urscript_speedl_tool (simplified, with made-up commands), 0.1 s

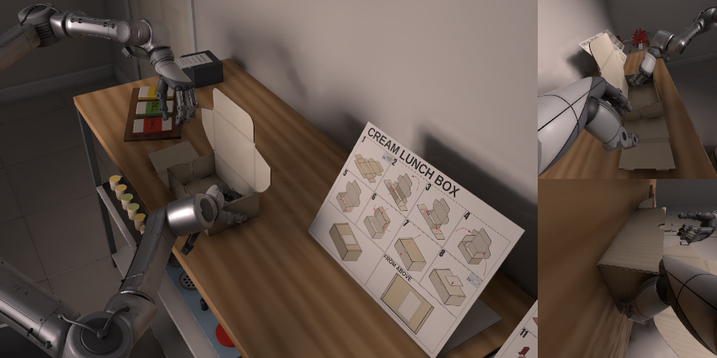R -62 894 1036, 72 61 34, -43 1 90, 9, tips 17 39 133, 24 61 134, 7 67 134, -11 63 131. L -252 774 1289, -8 94 -32, -79 14 60, 42, tips 14 -21 134, 25 -80 135, 6 -80 135, -11 -81 131. Base. Camera 920, 0 60 80, 100 0 0

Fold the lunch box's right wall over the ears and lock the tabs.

right: speedl(in_tool([-0.023, 0.001, -0.040, -0.36, 0.01, -0.27]), a=5)
right: rq_move(255)
right: set_thumb([0.000, 0.000, 0.000])
right: set_index([0.000, 0.000, 0.000])
right: set_middle([0.000, 0.000, 0.000])
right: set_ring([0.000, 0.000, 0.000])
left: speedl(in_tool([0.000, 0.000, 0.000, 0.00, 0.00, 0.00]), a=5)
left: rq_move(150)
left: set_thumb([0.000, 0.000, 0.000])
left: set_index([0.000, 0.000, 0.000])
left: set_middle([0.000, 0.000, 0.000])
left: set_ring([0.000, 0.000, 0.000])
set_base([0.000, 0.000, 0.00])
